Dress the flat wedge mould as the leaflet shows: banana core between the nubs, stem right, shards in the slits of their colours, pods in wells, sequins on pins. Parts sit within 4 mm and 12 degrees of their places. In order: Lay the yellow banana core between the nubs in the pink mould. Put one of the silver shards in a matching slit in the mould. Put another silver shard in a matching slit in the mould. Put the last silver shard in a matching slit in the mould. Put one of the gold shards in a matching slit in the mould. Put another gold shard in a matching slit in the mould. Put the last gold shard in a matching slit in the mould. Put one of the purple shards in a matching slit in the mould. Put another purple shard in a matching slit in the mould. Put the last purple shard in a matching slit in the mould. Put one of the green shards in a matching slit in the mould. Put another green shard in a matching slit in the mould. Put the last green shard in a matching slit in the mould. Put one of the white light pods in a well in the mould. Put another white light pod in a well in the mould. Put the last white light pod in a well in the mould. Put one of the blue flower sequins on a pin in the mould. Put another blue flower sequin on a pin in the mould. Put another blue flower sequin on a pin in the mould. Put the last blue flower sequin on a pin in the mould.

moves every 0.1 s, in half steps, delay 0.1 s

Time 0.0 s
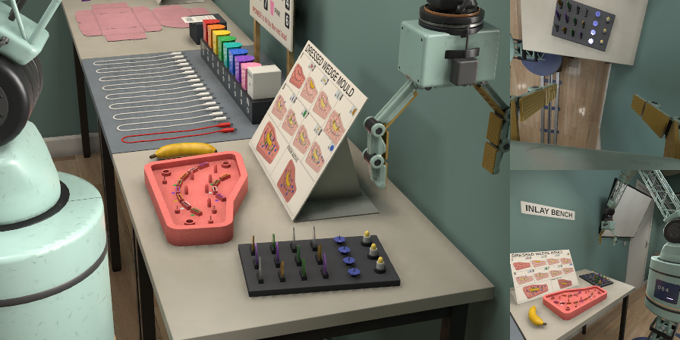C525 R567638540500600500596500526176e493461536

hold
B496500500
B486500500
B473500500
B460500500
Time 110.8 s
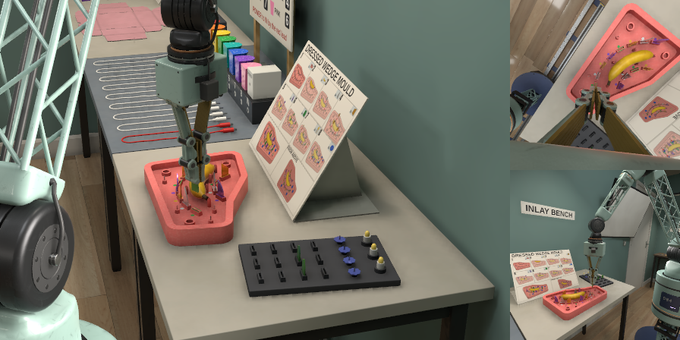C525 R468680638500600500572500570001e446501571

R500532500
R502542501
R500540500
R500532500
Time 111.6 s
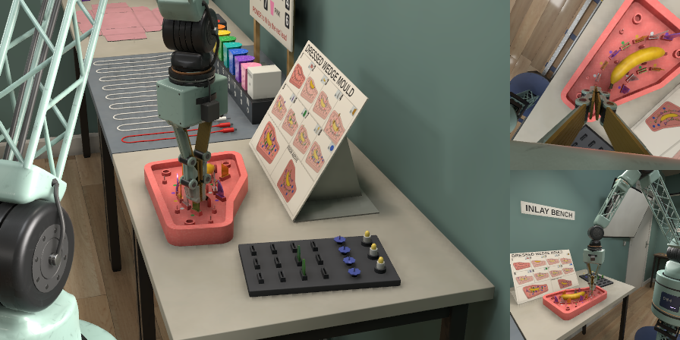C525 R469691638500600500572500570001e449507578

R500508500
R500506500
hold
hold
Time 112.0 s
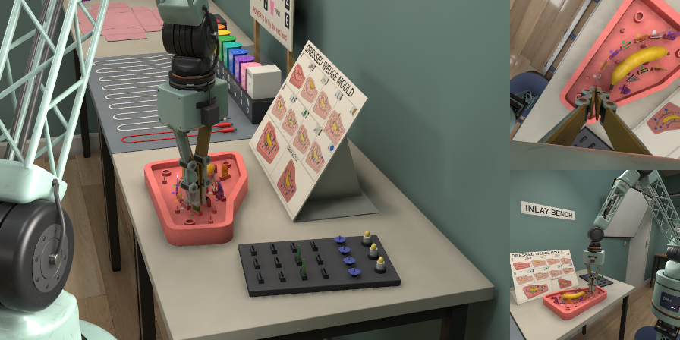C525 R469693638500600500572500570001e449508580

R500500500500500500514
R500500500500500500508
hold
hold
hold
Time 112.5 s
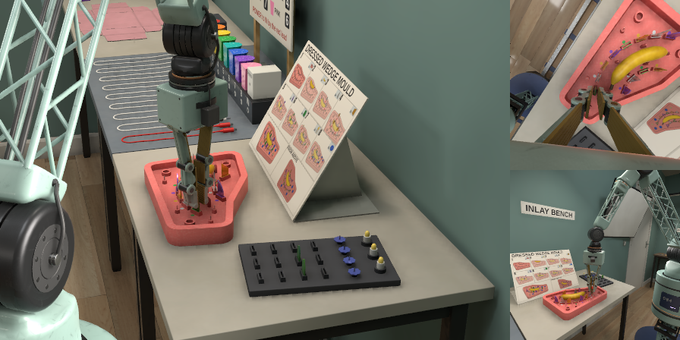C525 R469693638500600500572500570014e449508579

hold
R500480500
R501458498
R507438490500506500500
R521438481500514500500
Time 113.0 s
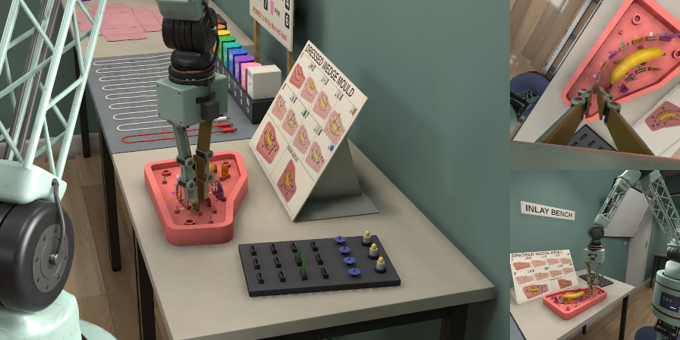C525 R469689638500600500572500570014e448505576

R545454460499522502500
R564476443499528502500
R579492432497530501500
R581498428498530499500
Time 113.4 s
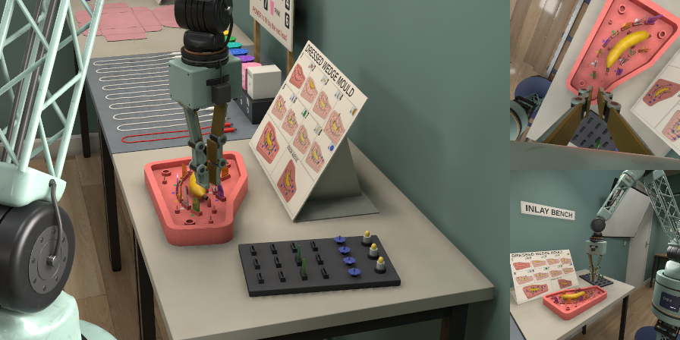C525 R475679632500600501580500560014e451499565

R581500428498532499500
R581500428496532498500
R581500428496530498500
R581502427497530496500
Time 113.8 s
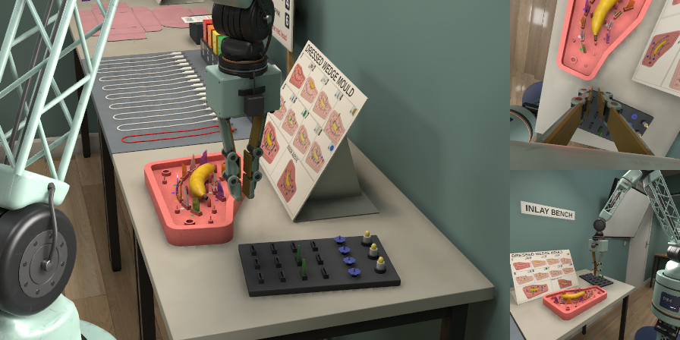C525 R495678615499600501593501537014e461496556

R581502427497532496500
R578506429497528496500
R566522439495518497500
R550536454496508496500
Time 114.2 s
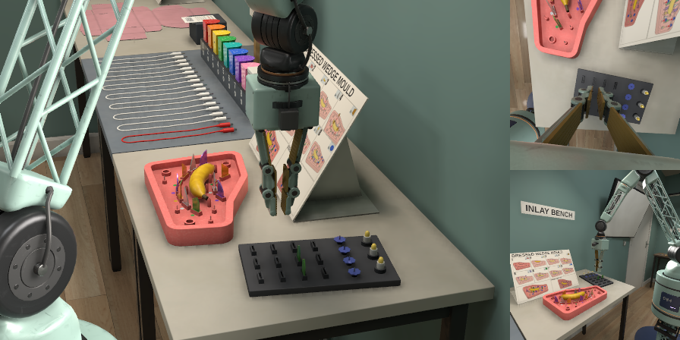C525 R512679599498600502599501516014e471496548

R530542477
R512534490497500496500
R503520499
R500508500
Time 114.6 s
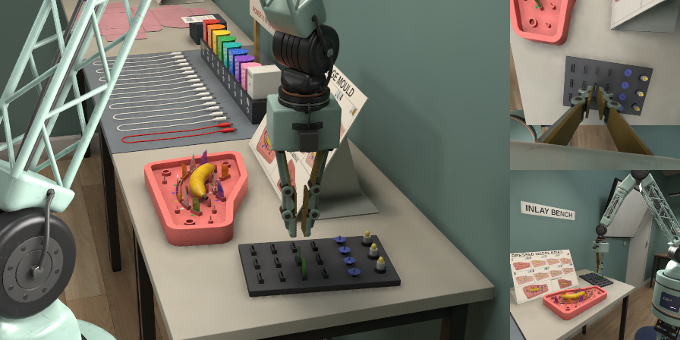C525 R519686593499600501599501512014e479500549

hold
hold
R500512500
R500524500
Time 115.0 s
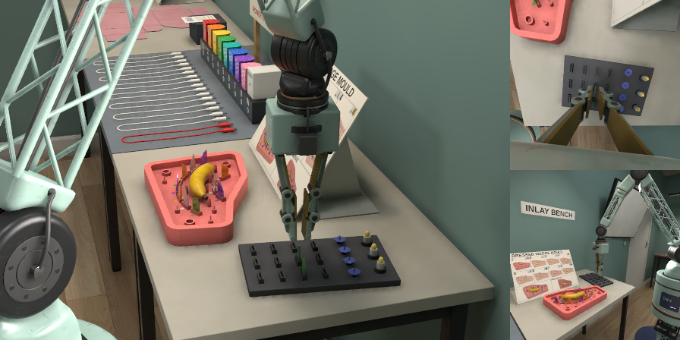C525 R519687593500600500599500512014e479500550

R502530501
R500528500
R500526500
R500520500
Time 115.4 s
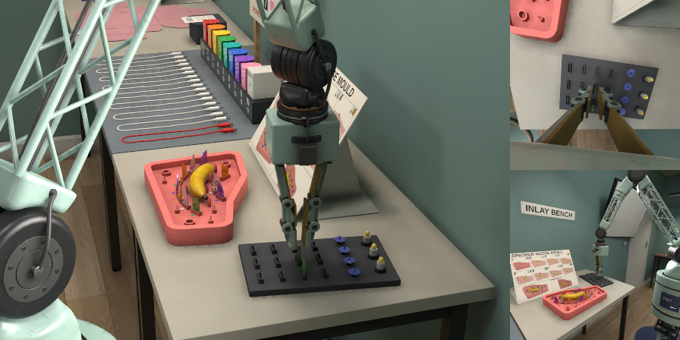C525 R519693593500600500599500512014e482503553

R498510499
hold
hold
R500500500500500500486
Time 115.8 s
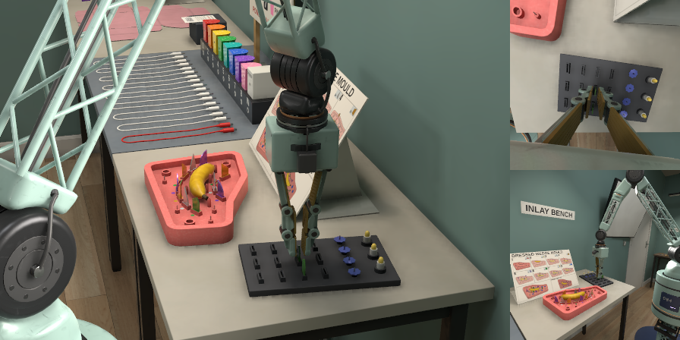C525 R519696593500600500599500512014e484505555

hold
hold
hold
hold
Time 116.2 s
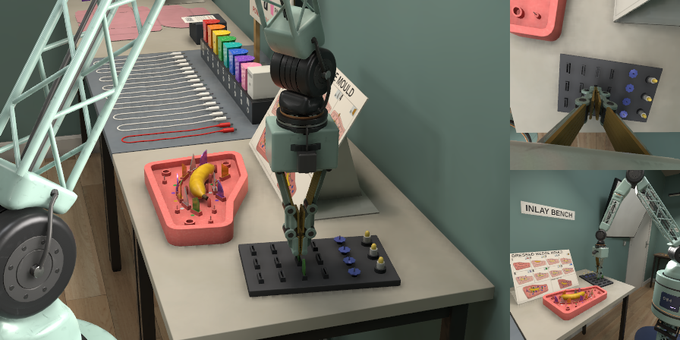C525 R519695593500600500599500512001e484505555

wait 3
R500480500
R499456502
R494430508500504500500
R489420521500508500500
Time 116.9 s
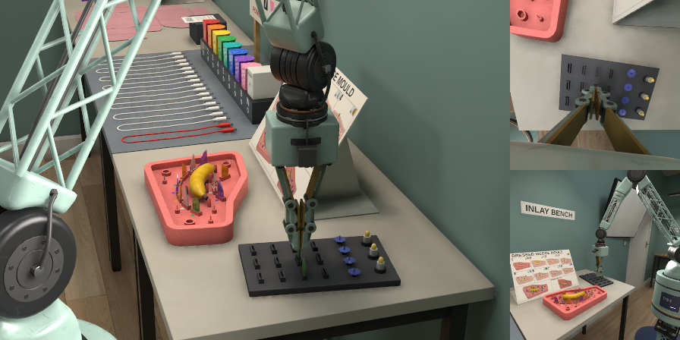C525 R519693593500600500599500512001e481502552

R477428546497512501500
R464448572497512501500
R456470588499512502500
R452484592501514503500
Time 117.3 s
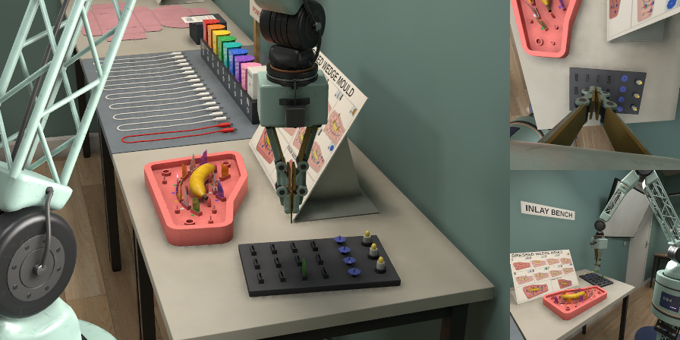C525 R515677600501600500600499505001e470496549

R451496594503514504500
R450502596504514502500
R452502597504512502500
R452502597504512502500
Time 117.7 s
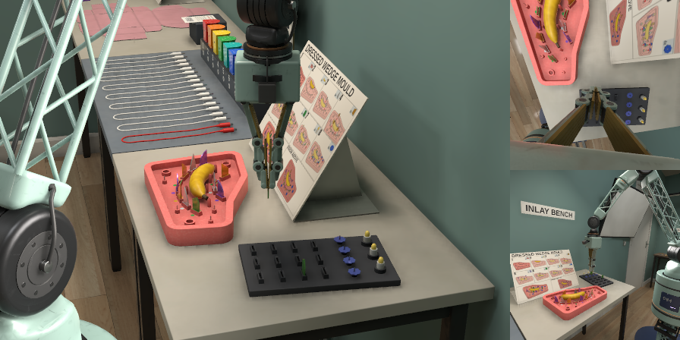C525 R505674619501600498600499495001e463499559

R451504594504514502500
R451502594505514503500
R451502594504514502500
R451502594504514502500
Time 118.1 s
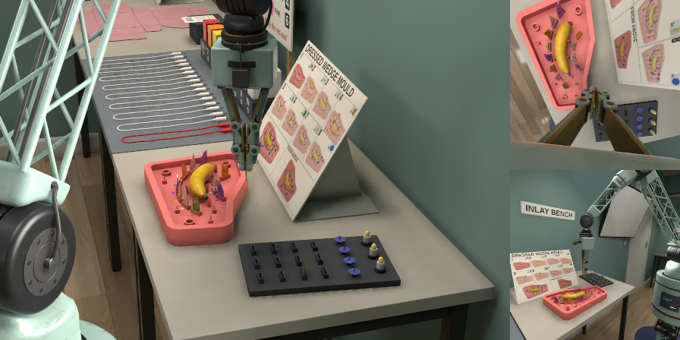C525 R495674639501600498599499485001e458504570

R450502596504514502500
R452504592504512502500
R457512581504508502500
R467522566504506500500
